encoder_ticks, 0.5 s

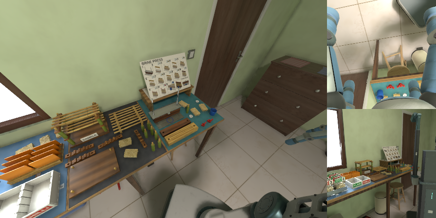R joints 54 -29 -6 90 0 96 -116, 418 -259 313, 0 0 -100, 0 100 0, 160, tips 0 -93 158, 93 0 158, 0 93 158, -93 0 158. Torso joints 595. Base. Head 25 45. Camera 14 197 707, 64 30 -71, 42 -91 0
2662,1723,1976,3074,2049,3142,733,160,0,-93,158,93,0,158,0,93,158,-93,0,158,595,0,0,2048,2333,2559

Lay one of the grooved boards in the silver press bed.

2664,1723,1973,3076,2050,3143,731,160,0,-93,158,93,0,158,0,93,158,-93,0,158,595,134,8,2131,2333,2559
